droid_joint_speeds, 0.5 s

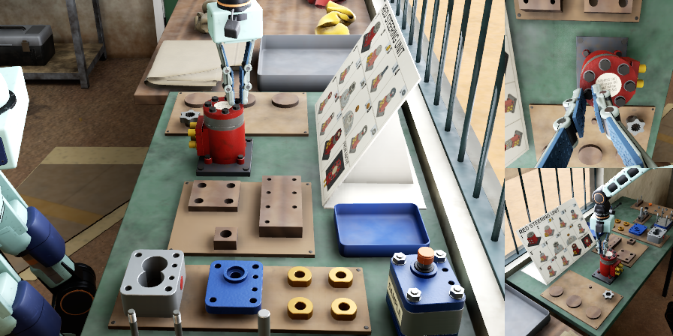R joints -21 32 -19 103 15 47 83, 515 57 967, 0 1 -100, -100 -3 0, 13. Torso joints 401. Base. Camera 314 -1095 1527, 16 83 -53, 98 -21 -2

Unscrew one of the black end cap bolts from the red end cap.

[-0.01, 0.00, -0.01, 0.00, 0.00, 0.00, -0.03, 0.85, 0.000, 0.000, 0.000, 0.000]
